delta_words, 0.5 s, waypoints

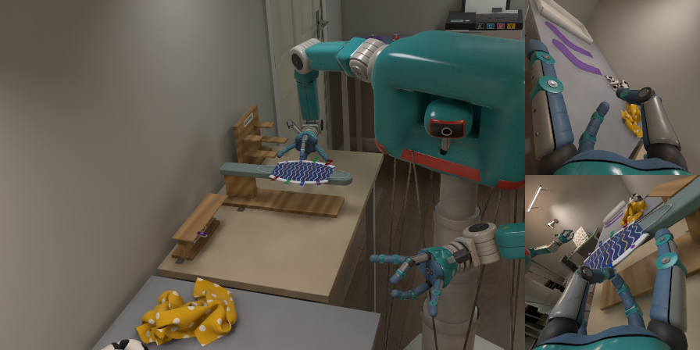R 45 861 1688, -24 10 -97, -6 99 11, 0, tips 0 -7 122, 76 0 122, 0 6 122, -82 0 119. L 187 743 871, -91 9 -41, -9 -100 -3, 18, tips 0 16 123, 95 0 110, 0 -16 123, -96 0 109. Base. Camera 988, -5 48 88, 99 10 0

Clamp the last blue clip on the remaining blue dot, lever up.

R left 1 near 5t500513492i500500500m500484490r498500499 L right 0 open 1t500500500i502500498m500500500r500500500
